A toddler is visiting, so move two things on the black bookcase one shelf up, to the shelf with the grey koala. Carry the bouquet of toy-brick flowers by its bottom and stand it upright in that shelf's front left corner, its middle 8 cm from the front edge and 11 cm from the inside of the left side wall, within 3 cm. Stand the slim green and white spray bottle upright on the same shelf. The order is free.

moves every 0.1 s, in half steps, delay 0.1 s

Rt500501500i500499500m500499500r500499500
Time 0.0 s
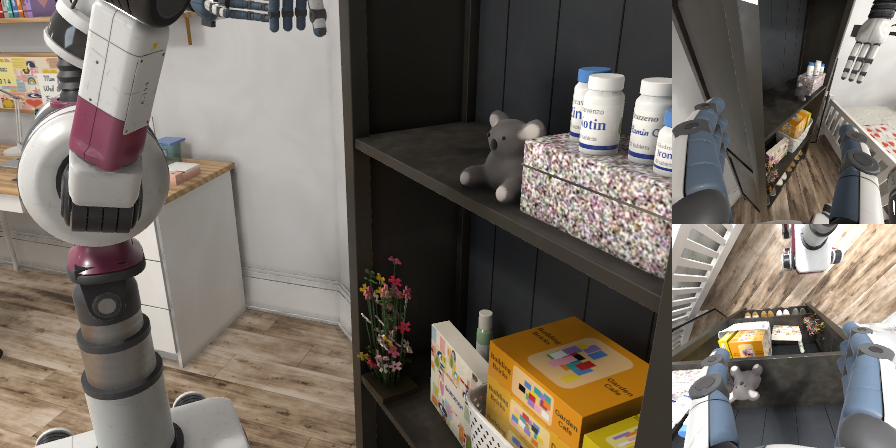C522 R488517491500600500463500593126t500425645i523574647m500574647r477574647e446498437 L455515588582518446445500416126t500576645i523426647m500426647r477426647e350549652

R505510503499496498500t500509500i500491500m500491500r500491500
R513526510496488498500t500509502i500499501m500499501r500499501e525514496
R520542515493480498500t500513504i500494502m500494502r500494502e536520497
R526552520493474498500t500502499i500497499m500497499r500497499
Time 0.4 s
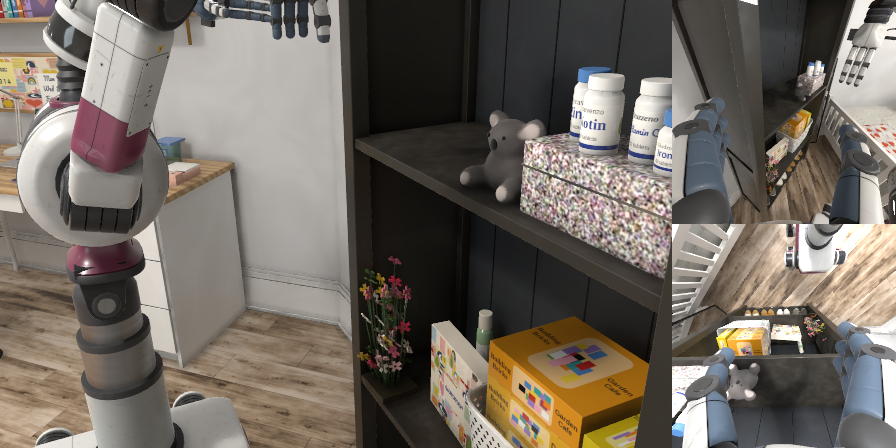C522 R490520492501600498457502590120t500432646i523570647m500570647r477570647e448499436 L455515588582518446445500416126t500576645i523426647m500426647r477426647e350549652

R529560523492468496500i500492499m500492499r500492499
R529564523491464495500i500499498m500499498r500499498
R528568521491464495500t500500498i500498499m500498499r500498499
R529568520491464495500t500502500
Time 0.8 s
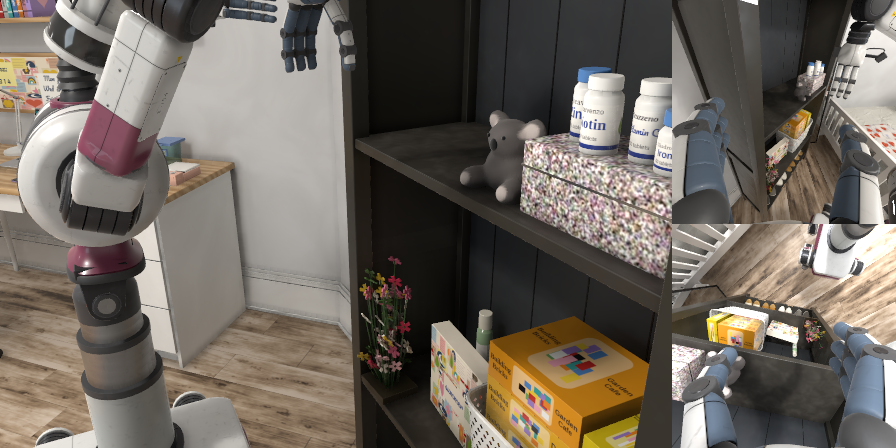C522 R496533497505600492437509577112t500434645i523564647m500564647r477564647e454502437 L455515588582518446445500416126t500576645i523426647m500426647r477426647e350549652

R525566518489464493500t500507502i500495501m500495501r500495501
R521562516491464492500t500519503i500489502m500489502r500489502
R518560516491466492500t500504500i500497500m500497500r500497500
R517560512490466490500t500509500i500496500m500496500r500496500
